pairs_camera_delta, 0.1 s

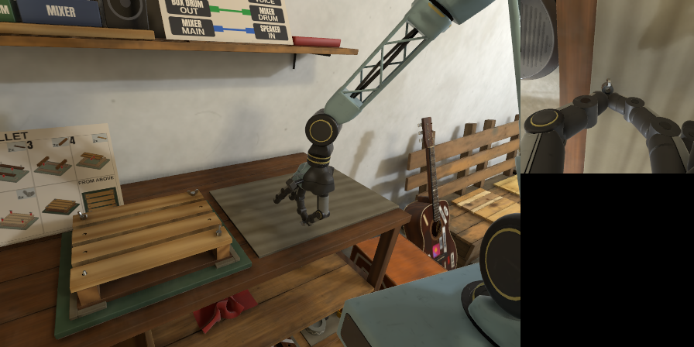R 141 129 831, -7 89 46, -56 -41 72, 0, tips 0 -10 175, 30 114 166, 0 9 177, -30 110 169. Base. Camera 546, 6 -89 -45

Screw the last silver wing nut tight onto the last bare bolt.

position x=-42 y=-17 z=-32 rotation rx=+1.1 ry=-7.2 rz=-3.3 grip=+1 thumb thumb_x=+0 thumb_y=+28 thumb_z=-16 index index_x=+0 index_y=-8 index_z=+5 middle middle_x=+0 middle_y=-44 middle_z=-30 ring ring_x=+0 ring_y=-2 ring_z=+1
